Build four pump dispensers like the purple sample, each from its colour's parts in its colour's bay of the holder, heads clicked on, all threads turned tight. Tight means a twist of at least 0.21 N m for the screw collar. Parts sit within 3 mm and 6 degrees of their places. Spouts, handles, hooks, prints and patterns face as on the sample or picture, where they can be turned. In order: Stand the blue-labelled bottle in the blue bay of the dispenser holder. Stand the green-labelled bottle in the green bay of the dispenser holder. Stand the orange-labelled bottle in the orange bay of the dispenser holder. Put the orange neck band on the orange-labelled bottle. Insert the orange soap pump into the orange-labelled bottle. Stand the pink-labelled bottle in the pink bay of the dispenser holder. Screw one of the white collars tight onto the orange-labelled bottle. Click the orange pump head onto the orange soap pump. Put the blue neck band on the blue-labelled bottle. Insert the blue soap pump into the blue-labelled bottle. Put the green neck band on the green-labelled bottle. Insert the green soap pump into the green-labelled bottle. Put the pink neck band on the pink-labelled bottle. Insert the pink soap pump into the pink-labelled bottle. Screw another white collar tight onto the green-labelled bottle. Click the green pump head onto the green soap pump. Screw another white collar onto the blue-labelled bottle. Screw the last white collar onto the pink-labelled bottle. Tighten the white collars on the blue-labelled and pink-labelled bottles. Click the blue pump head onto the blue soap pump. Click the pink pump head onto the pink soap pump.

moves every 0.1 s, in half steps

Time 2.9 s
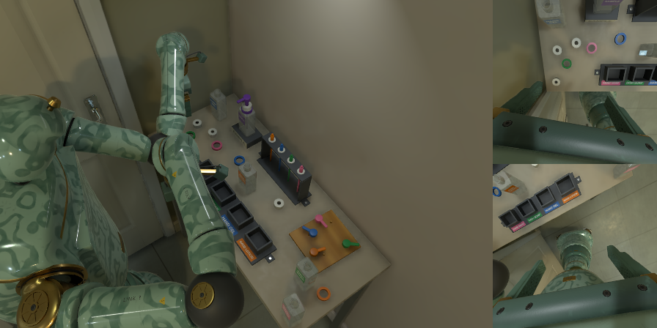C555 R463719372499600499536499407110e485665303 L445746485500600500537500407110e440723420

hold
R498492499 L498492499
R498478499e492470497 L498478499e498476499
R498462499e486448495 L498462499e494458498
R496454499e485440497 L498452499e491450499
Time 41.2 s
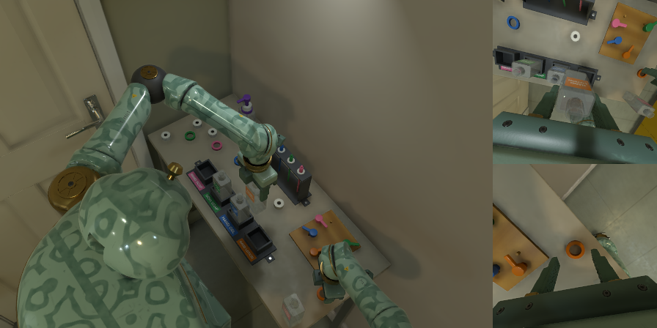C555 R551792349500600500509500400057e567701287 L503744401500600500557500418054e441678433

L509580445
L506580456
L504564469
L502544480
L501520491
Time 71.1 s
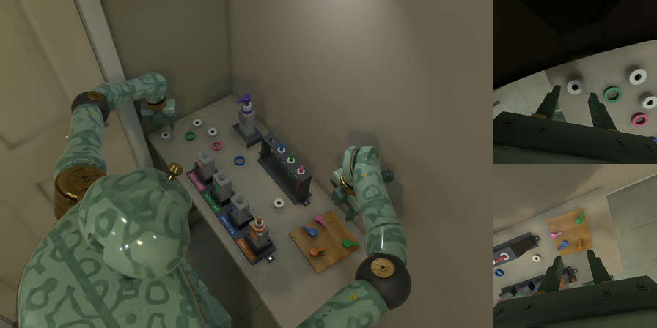C555 R560747386500600500544500410043e556678315 L422790492500600500600500508049e397699434

L501546498
L499550497
L498536499
L499520497
hold
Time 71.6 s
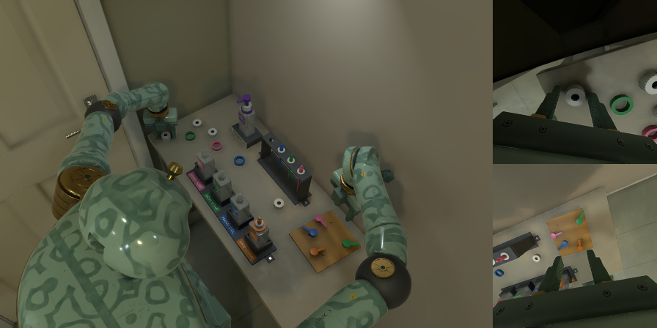C555 R560747386500600500544500410043e556678315 L422800492500600500600500508049e404707433

hold
L499498502500500500470
hold
hold
hold
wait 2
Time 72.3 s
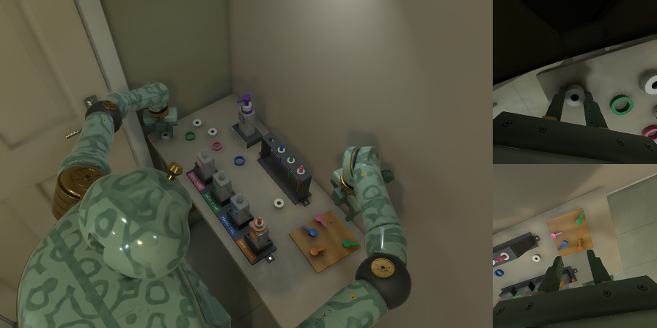C555 R560747386500600500544500410043e556678315 L422800492500600500600500508031e404707433

L502476497
L507450490500502500500e464454509
L521432470500504500500e446434504
L536426452500504500500
L546428437499506502500
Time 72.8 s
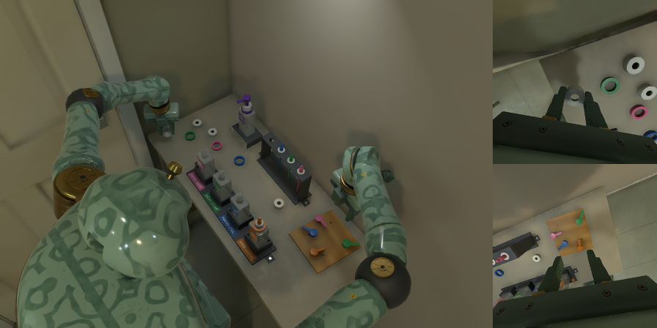C555 R560747386500600500544500410043e556677315 L426788487500600501600500506031e393695434

L553436430497506501500
L558440426498506499500
L558440426498506499500
L557440425499506502500
L557440425499506502500
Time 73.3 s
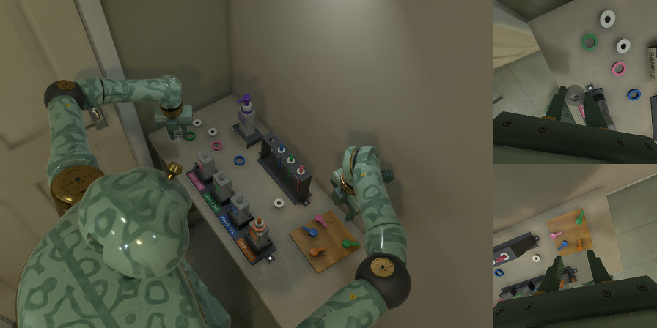C555 R560747386500600500544500410043e556677315 L440773470500600501600500501031e385688432

L558444426497506501500
L561450426498506499500
L563464420500506500500
L566476415500506500500e543490515
L569484414497506501500
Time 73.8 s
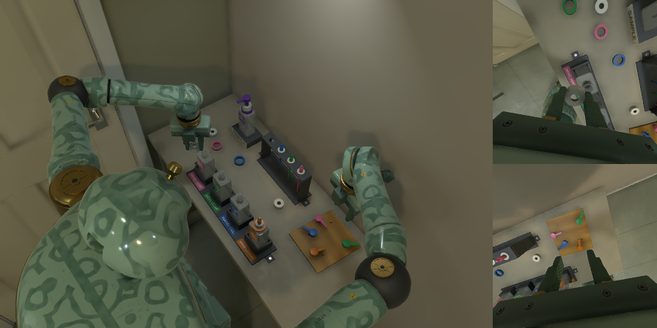C555 R560747386500600500544500410043e556677315 L456761450500600501600500496031e390685434

L569486414497506501500
L568488413500506500500
L568488413500506500500
L566488415498506499500
L568488413498506499500
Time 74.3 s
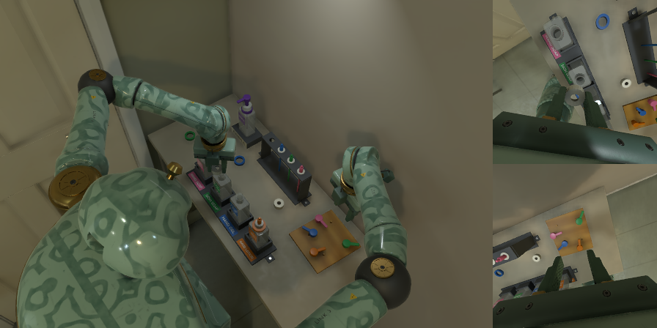C555 R560747386500600500544500410043e556677315 L476757424500600500600500490031e408684438

L566488415498506499500
L566488415500506500500
L566488415
L568488413498504499500
L564488418498506499500
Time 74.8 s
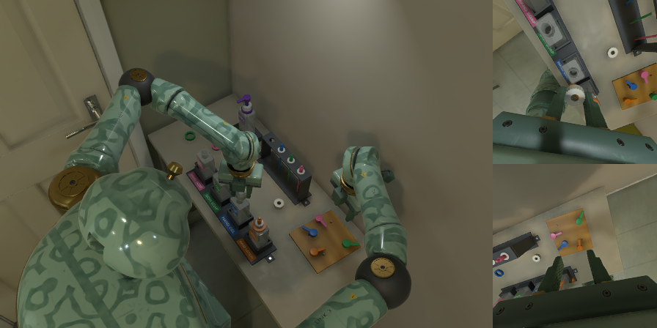C555 R560747386500600500544500410043e556677315 L494754402499600500599501486031e434682436

L560490425499506497500
L545494441501504498500
L528496459
L514498480498502499500
L505498493
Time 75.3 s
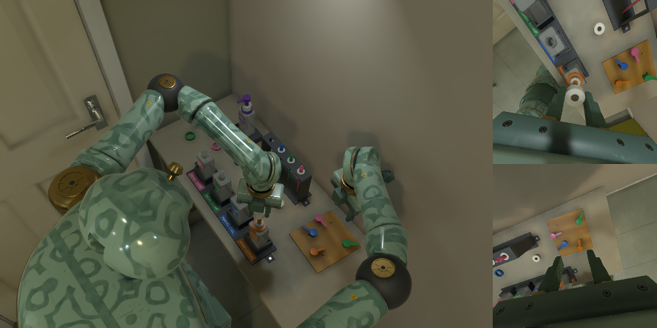C555 R560747386500600500544500410043e556677315 L505753388500600500598500483031e449680430

hold
hold
L500520500
L500538500
L497544501
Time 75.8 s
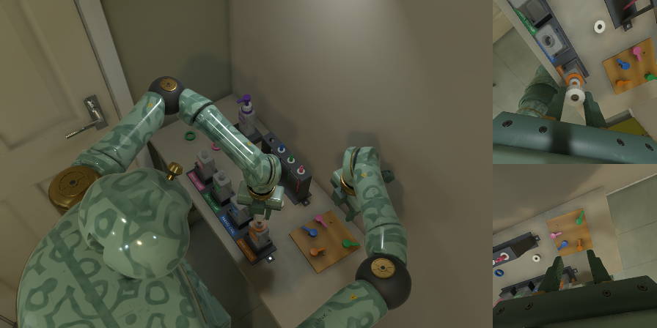C555 R560747386500600500544500410043e556677315 L505757388500600500598500482031e450683430

L499538502
L500532500
L498526499
L498522499
L500516500
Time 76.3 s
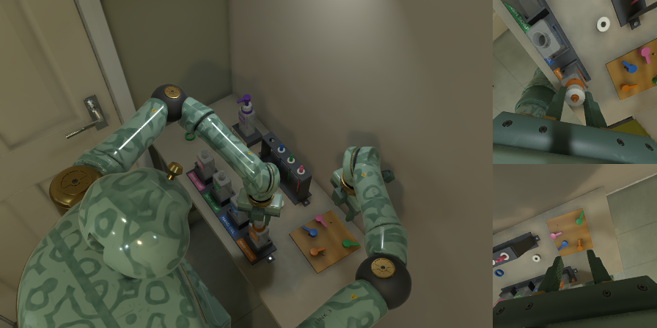C555 R560747386500600500544500410043e556677315 L505765388500600500598500482031e450689430

hold
hold
hold
L498500499500544500500
L498500499500588500500
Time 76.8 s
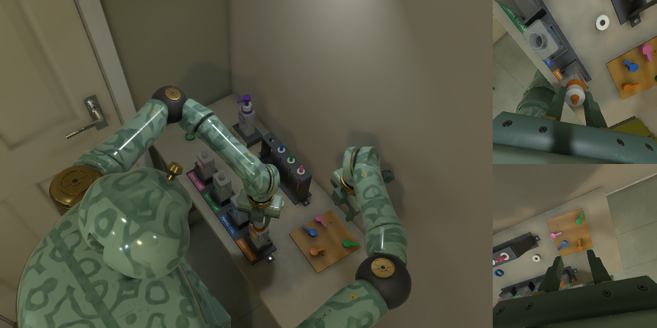C555 R560747386500600500544500410043e556677315 L505766388500600500596500471031e450690429

L500500500500608500500
L501500498500608500500
L501500498500608500500
L500502500501608498500
L500502500501608498500
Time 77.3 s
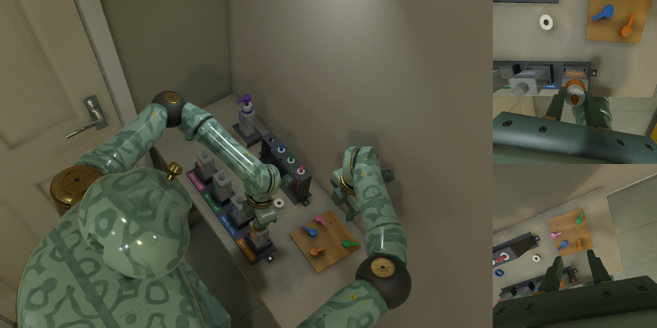C555 R560747386500600500544500410043e556677315 L505766388500600499528500404031e449694429

L500500500501610498500
L500500500500608500500
L500500500501608498500
L500500500501608498500
L501500498501608498500
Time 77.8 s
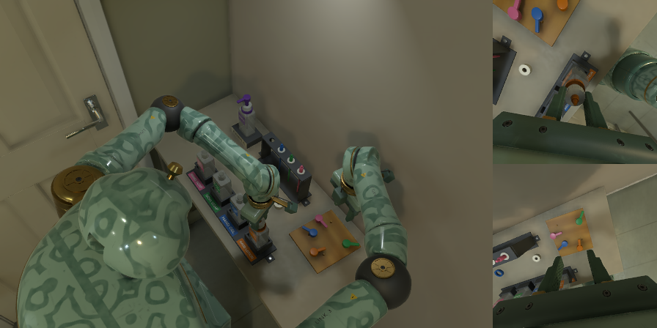C555 R560747386500600500544500410043e556677315 L505767388500600499442499419031e447698429

L501500498501608498500
L501500498501608498500
L500500500501608498500e492524497
L500500500501608498500
L500502500498608499500
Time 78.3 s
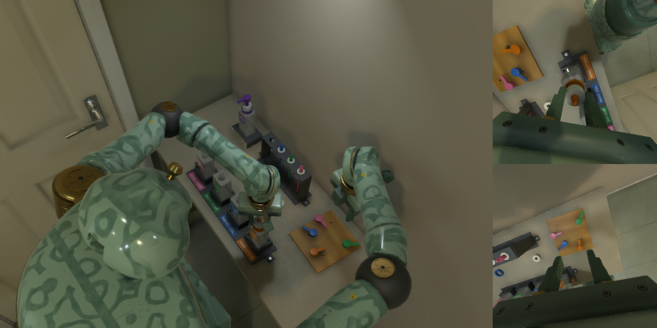C555 R560747386500600500544500410043e556678315 L505767388499600500401499514031e446703428

L501502498498610499500
L501500498501610498500
L501500498499608497500
L501500498498608499500
L499502497498606499500
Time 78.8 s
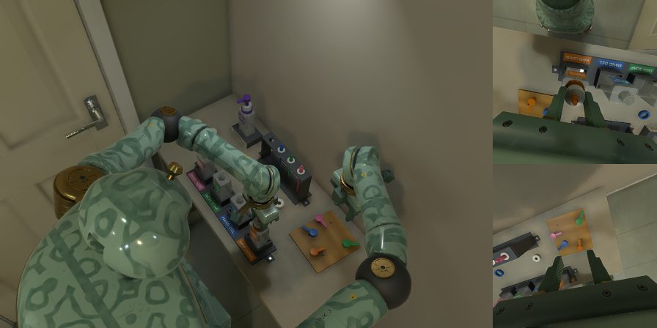C555 R560747386500600500544500410043e556678315 L505767389500600500458500591031e445707428

L499502497500610500500
L498502499500608500500
L498502499500608500500
L498502499500608500500
L498500499500602500500e496522492
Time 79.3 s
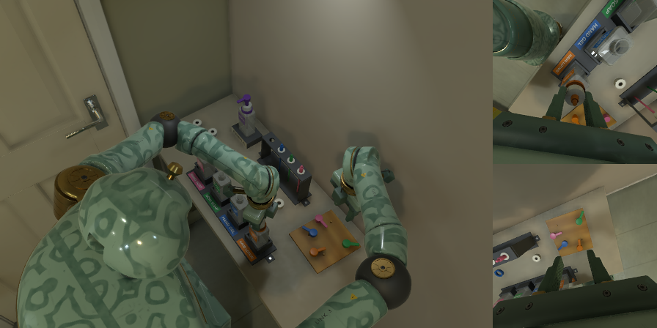C555 R560747386500600500544500410043e556678315 L505767388500600500554499584031e444711427

L500500500499590502500
L500502500500562500500
L500500500500532500512
L498500499500512500500
hold
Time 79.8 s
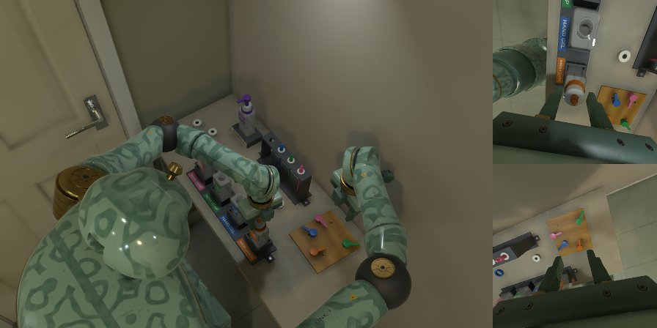C555 R560747386500600500544500410043e556678315 L505767388500600500587500549043e444714425

hold
hold
hold
L500500500500456500500
L500500500500412500500
L500498500500394500500
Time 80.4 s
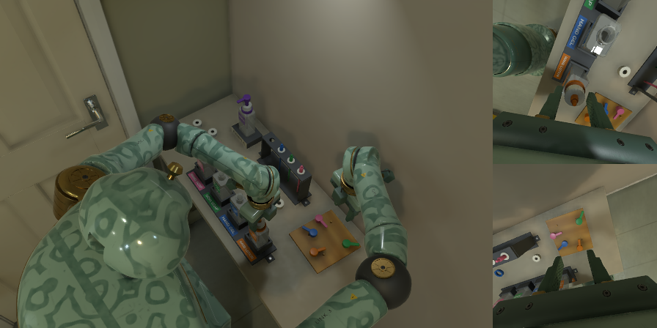C555 R560747386500600500544500410043e556678315 L505767388500600500560500580043e444712426

L500498500500394500500
L498500499500394500500
L498500499500394500500
L499500497500394500500
L500498500500394500500e503490502
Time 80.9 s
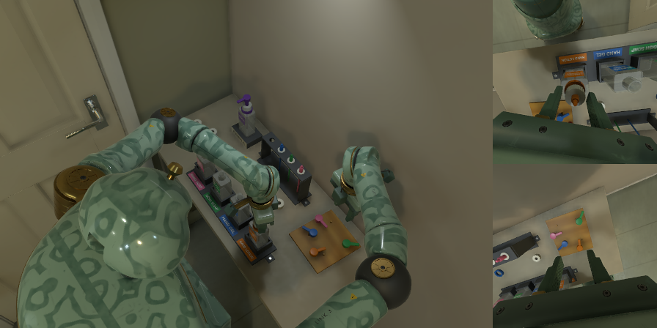C555 R560747386500600500544500410043e556678315 L505767388500600500467500594043e445707427

L500498500500392500500
L500498500500394500500
L498498499500394500500
L498500499500394500500
L498500499500396500500
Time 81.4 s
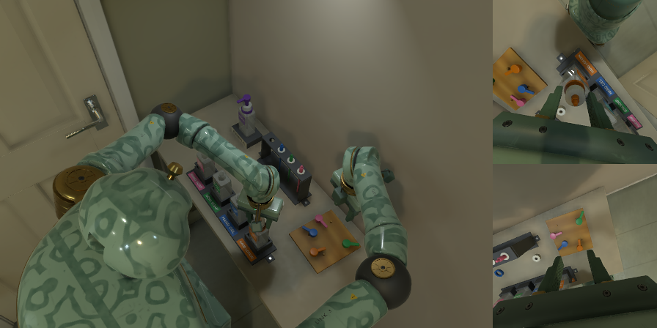C555 R560747386500600500544500410043e556678315 L505767388500600500403500525043e446704428

L500498500500392500500
L501498498500394500500
L499498497500392500500
L498500499500394500500e502492501
L498500499500396500500
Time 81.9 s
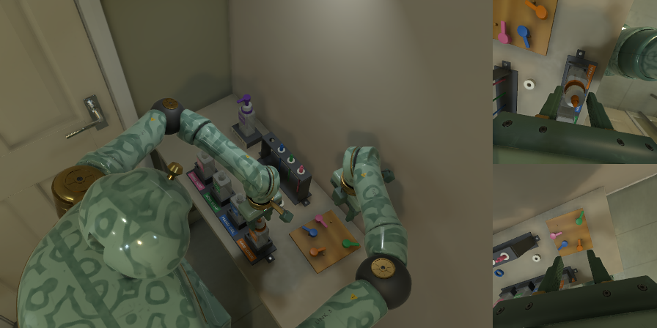C555 R560747386500600500544500410043e556677315 L505767388500600500425500433043e447700429

L500500500500394500500
L500498500500394500500
L498498499500394500500
L498498499498392499500
L498500499498394499500
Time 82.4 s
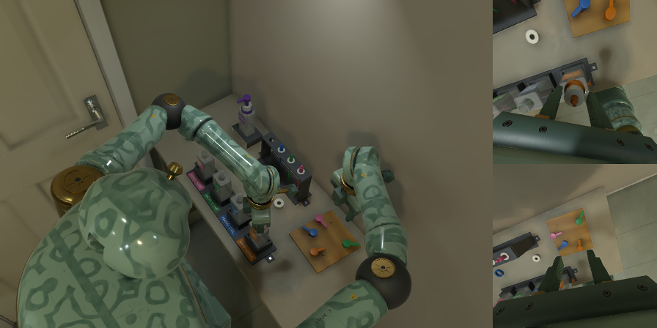C555 R560747386500600500544500410043e556677315 L505767388500600500514500401043e448696429

L500500500500402500500
L500498500500438500500
L498498499500476500500
hold
L500500500500500500476
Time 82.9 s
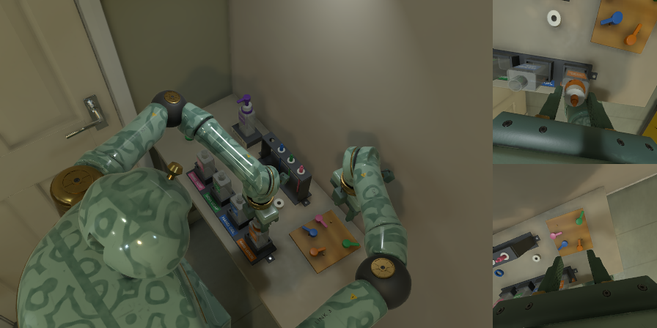C555 R560747386500600500544500410043e556677315 L505767388500600500550500414043e449693429

L500498500500502500500
hold
hold
L500500500500508500500
L500500500500546500500
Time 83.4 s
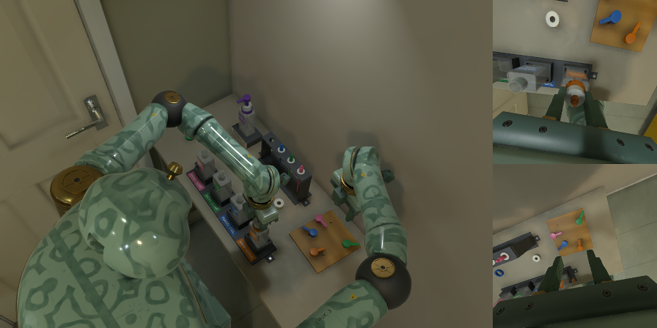C555 R560747386500600500544500410043e556677315 L505767388500600500544500410031e449693429

L498500499500588500500
L498500499500608500500
L498500499500614500500
L500500500500614500500e494524498
L500500500500614500500
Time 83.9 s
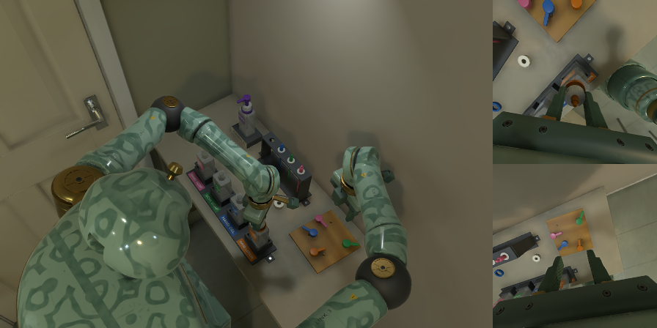C555 R560747386500600500544500410043e556678315 L505767388500600500449499414031e447698429

L500500500500612500500
L501500498501614498500
L501500498501612498500
L500500500501614498500
L500500500501614498500
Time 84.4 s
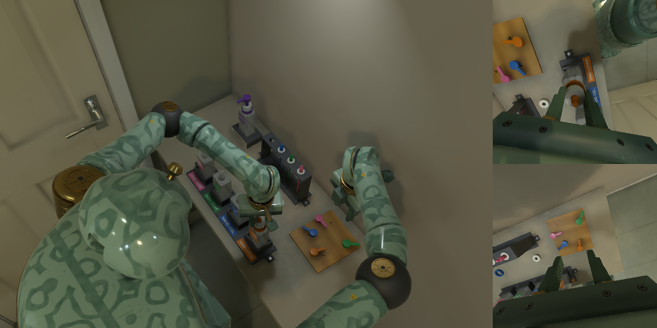C555 R560747386500600500544500410043e556678315 L505768388500600500400500501031e446702429

L500500500501612498500
L500500500501612498500
L500500500500614500500
L500500500500614500500
L501500498501614498500
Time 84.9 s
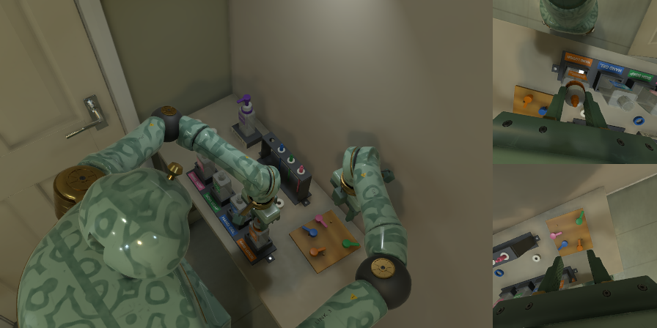C555 R560747386500600500544500410043e556678315 L505768388499600500450500587031e446706428

L501500498501612498500
L500500500501614498500e493522493
L500500500498612499500
L500500500498614499500
L498500499500614500500
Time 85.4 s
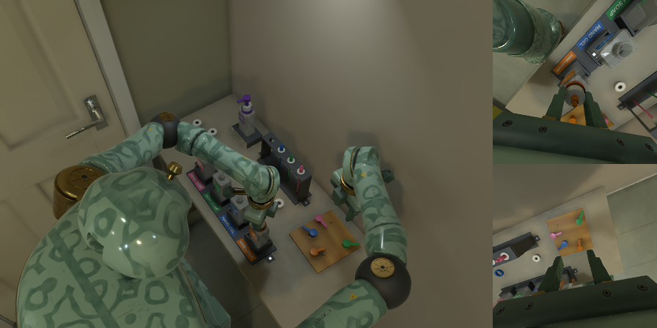C555 R560747386500600500544500410043e556677315 L505768389500600500550500587031e444711426

L499500497501606498500
L501500498501568498500
L501500498500526500500
hold
hold
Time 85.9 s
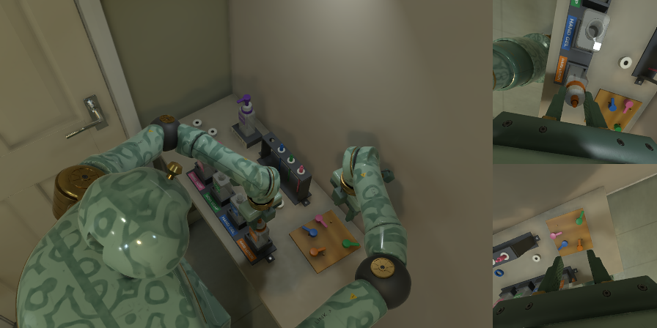C555 R560747386500600500544500410043e556677315 L505768388499600500580500560031e444712426

L500500500498500499512
hold
hold
hold
L498498499500476500500
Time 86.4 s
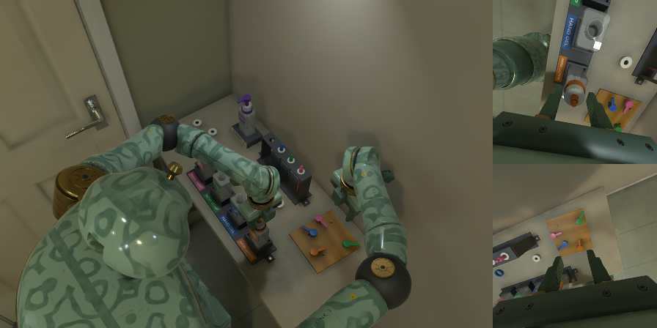C555 R560747386500600500544500410043e556677315 L505768388500600500579500561043e444713426

L498498499500434500500
L500498500500404500500
L500498500500396500500
L498500499500394500500e503492502
L498500499500394500500
